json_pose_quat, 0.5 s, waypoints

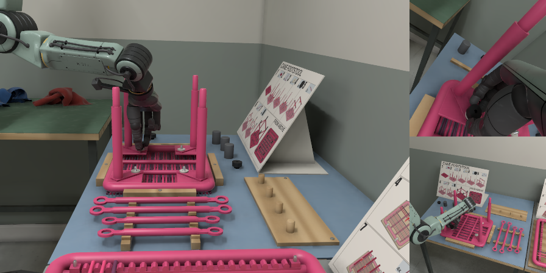R 475 79 56, 0 0 -100, -8 100 0, 22, tips 19 36 149, 30 78 150, 8 76 150, -13 48 79. Base. Camera 834 -947 372, -16 95 -27, 98 18 3
{"arm": {"position": [0.475, 0.079, 0.056], "rotation": [0.002, -0.041, 0.999, -0.001], "gripper": 0.022, "thumb": [0.019, 0.036, 0.149], "index": [0.030, 0.078, 0.150], "middle": [0.008, 0.076, 0.150], "ring": [-0.013, 0.048, 0.079]}, "base": [0.000, 0.000, 0.000]}

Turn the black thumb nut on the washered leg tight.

{"arm": {"position": [0.474, 0.079, 0.056], "rotation": [-0.001, 0.040, 0.999, -0.001], "gripper": 0.002, "thumb": [0.023, 0.070, 0.136], "index": [0.028, 0.061, 0.144], "middle": [0.007, 0.060, 0.143], "ring": [-0.013, 0.048, 0.075]}}
